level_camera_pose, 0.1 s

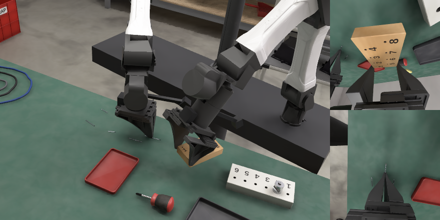R 22 679 785, 3 100 0, -29 1 -96, 1. L 108 621 657, -48 84 -26, 52 3 -85, 59. Camera 691, 6 60 80, 100 -9 0
R506670446503600500471501404001 L527655414452584474552503415059

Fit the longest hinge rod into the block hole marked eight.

R506668448503600503471504404000 L527655414452584474552503415049
